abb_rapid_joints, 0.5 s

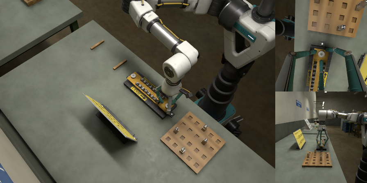R joints 104 29 -94 126 97 -86 108, 450 0 53, 0 0 -100, 98 -19 0, 41, tips 0 -24 199, 26 10 200, -24 15 199. Torso joints 305. Base. Camera 878 383 1090, -29 -43 -85, -83 56 0
MoveAbsJ [103.7,29.1,-94.2,126.2,96.8,-85.6,107.7], vmax, fine, tool0;
g_MoveTo 40.8;
Set_thumb [0.0,-24.0,199.1];
Set_index [26.3,9.8,200.0];
Set_middle [-24.0,15.2,198.9];
Set_torso [305.1];
Set_base [0.0,0.0,0.0];

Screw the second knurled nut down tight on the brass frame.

MoveAbsJ [103.6,29.4,-94.3,126.3,96.6,-85.6,107.7], vmax, fine, tool0;
g_MoveTo 38.8;
Set_thumb [0.0,-26.5,199.6];
Set_index [21.4,12.9,199.4];
Set_middle [-23.4,13.7,200.1];
Set_base [-0.1,0.1,0.0];
